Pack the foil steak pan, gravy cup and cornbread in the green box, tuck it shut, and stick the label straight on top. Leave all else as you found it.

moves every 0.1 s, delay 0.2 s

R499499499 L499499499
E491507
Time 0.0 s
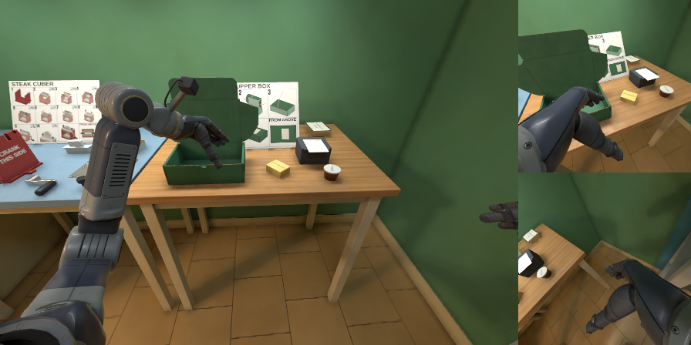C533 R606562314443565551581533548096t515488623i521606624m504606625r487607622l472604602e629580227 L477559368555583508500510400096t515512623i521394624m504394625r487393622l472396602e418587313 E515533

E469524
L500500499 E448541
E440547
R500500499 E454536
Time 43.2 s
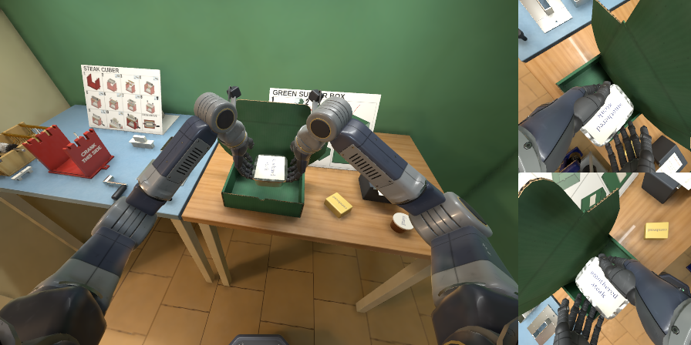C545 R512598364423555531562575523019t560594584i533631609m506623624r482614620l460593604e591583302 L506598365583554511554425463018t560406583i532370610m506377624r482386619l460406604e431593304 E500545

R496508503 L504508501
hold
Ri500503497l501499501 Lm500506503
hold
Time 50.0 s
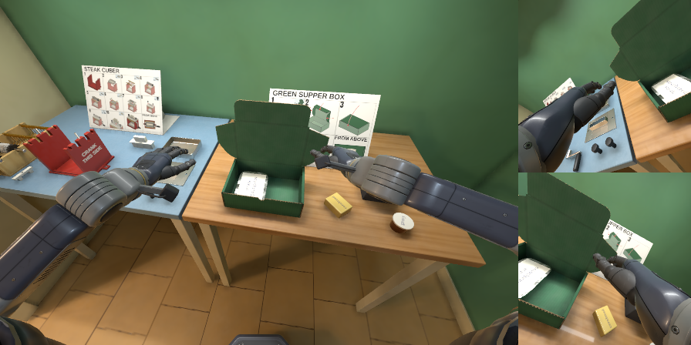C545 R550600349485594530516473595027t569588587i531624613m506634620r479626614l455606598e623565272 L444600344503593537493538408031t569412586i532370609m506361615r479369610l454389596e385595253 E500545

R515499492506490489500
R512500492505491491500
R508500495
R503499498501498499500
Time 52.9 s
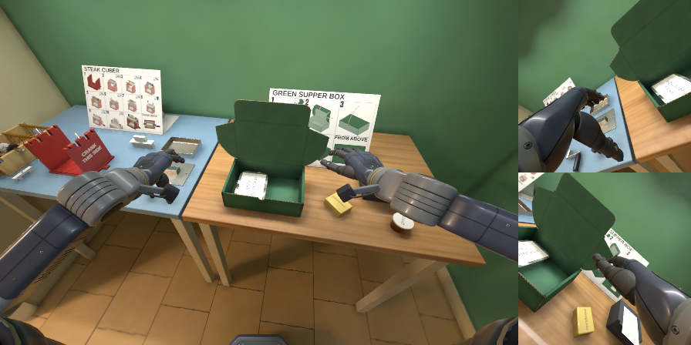C545 R559600345496593538491462592028t570586587i531624613m506633620r479626614l455606598e628560256 L444600344503593537493538408096t515513623i521394624m504393625r488393621l473398604e385595254 E500545

Rt443420526i493488507m499479504r506486506l512500503
Rt453445510i496491504m499485502r505487505l512497504
Rt470472498i498495502l509498502
Rt489489497m500497500
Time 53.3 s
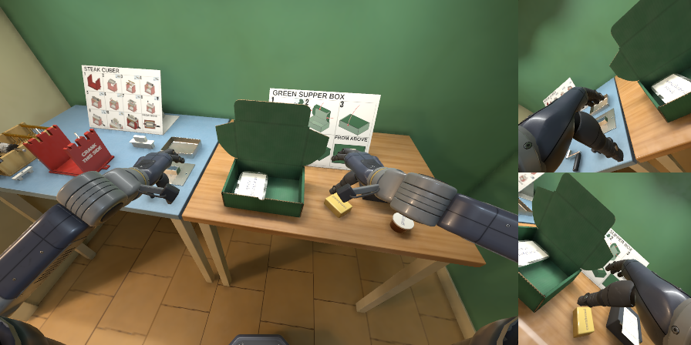C545 R559600345496592538491462592090t535505627i522610623m505611625r486613620l465606601e628560256 L444600344503593537493538408096t515513623i521394624m504393625r488393621l472396603e385595254 E500545

Rt494496498m500499500
hold
Rl501500500e499509501
Re498526500
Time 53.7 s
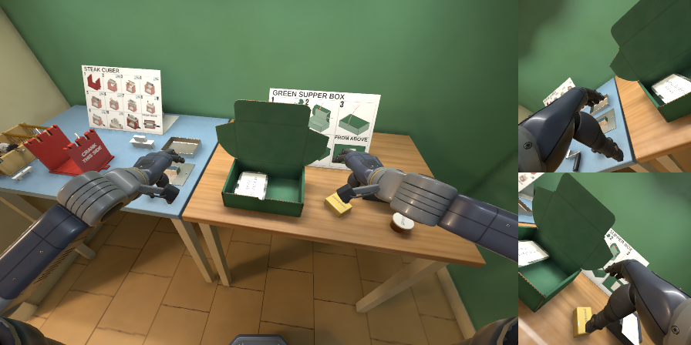C545 R559600345496593538491462592096t516488623i521606624m504607625r487607622l471605602e628560256 L444600344503593537493538408096t515513623i521394624m504393625r488393621l472396602e385595254 E500545

Re495541500
Re491548500
Re487548501
Re484546502
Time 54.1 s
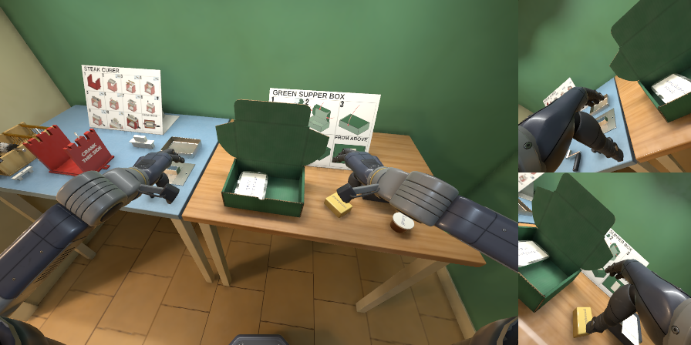C545 R559599345496593538491462592096t515488623i521606624m504607625r487607622l472605602e628570256 L444600344503593537493538408096t515513623i521394624m504393625r488393621l472396602e385595254 E500545

Re480545503
Re478543503
Re475540504
R500499499e473537506
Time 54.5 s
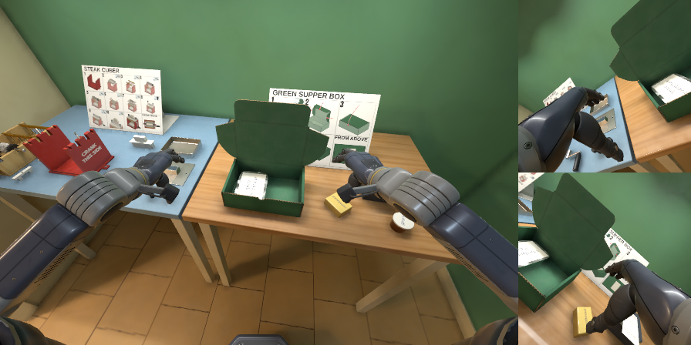C545 R559599345496593538491462592096t515488623i521606624m504607625r487607622l472605602e618596256 L444600344503593537493538408096t515513623i521394624m504393625r488393621l472396602e385595254 E500545

Re470534506
Re469532506
Re468528506
Re467525506
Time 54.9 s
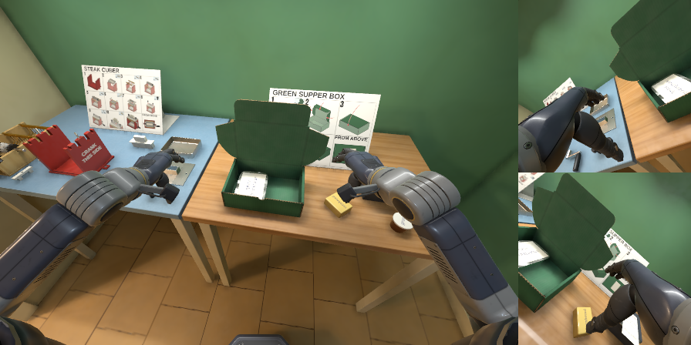C545 R559599345496593538491462592096t515488623i521606624m504607625r487607622l472605602e609608257 L444600344503593537493538408096t515513623i521394624m504393625r488393621l472396602e385595254 E500545

Re467522506
Re469518507
Re472515506
R500500499
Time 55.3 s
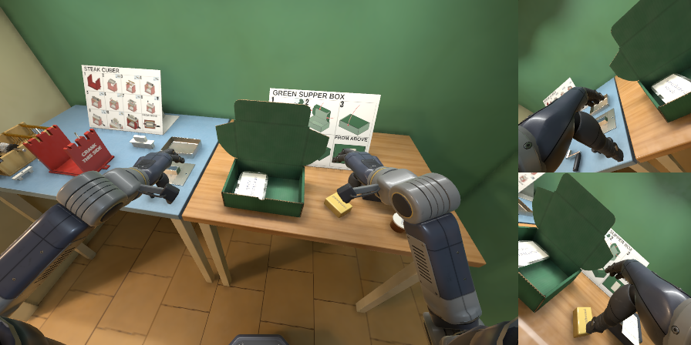C545 R559599345496593538491462592096t515488623i521606624m504607625r487607622l472605602e595620260 L444600344503593537493538408096t515513623i521394624m504393625r488393621l472396602e385595254 E500545

hold
hold
hold
hold
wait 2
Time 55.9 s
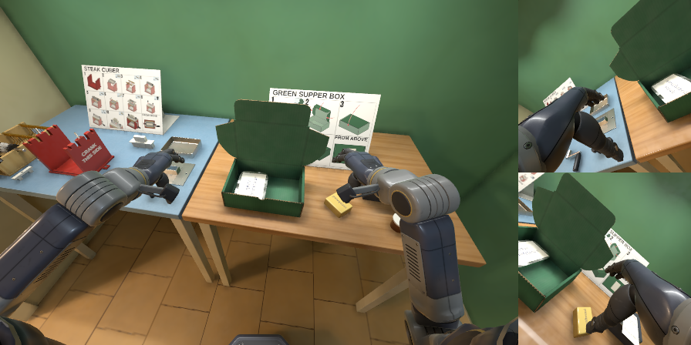C545 R559599345496593538491462592096t515488623i521606624m504607625r487607622l472605602e588624261 L444600344503593537493538408096t515513623i521394624m504393625r488393621l472396602e385595254 E500545

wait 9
R510502496500497495500t500510502i500491501m500493500r500493500l500495503
R521505493501493490500m500489500r500489500l500492504
R527506491501491487500i500493501m500495500
R528506491501490486500i500497500m500495500l500498501
R528507491501490486500t500505500i500497500m500499500l500499501
